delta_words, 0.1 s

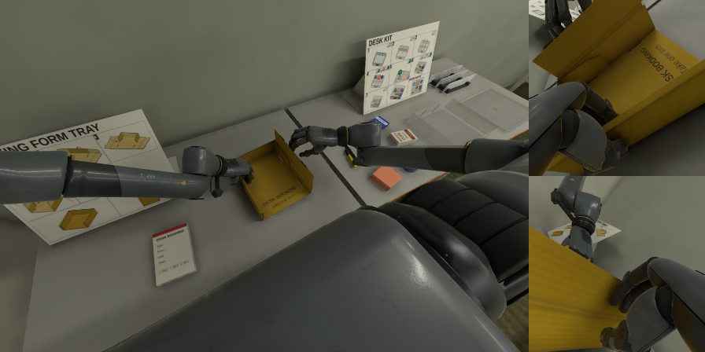R 118 519 430, -59 80 8, -80 -60 11, 29, tips 16 24 123, 25 68 124, 6 70 125, -15 71 121. L -78 588 340, 0 100 2, -83 1 -56, 3, tips 16 -39 121, 25 -58 123, 6 -60 123, -14 -62 120. Base. Head -28 58. Camera 617, 0 85 53, 100 0 0

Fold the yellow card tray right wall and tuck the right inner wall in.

R left 16 down 5 near 7 tipnear 1 ccw 3 tipright 4 open 1t500500500i500503501m500500500r500500500 L left 1 down 5 tipaway 0 close 3t506470484i499516493m500509496r500503499 B500500500
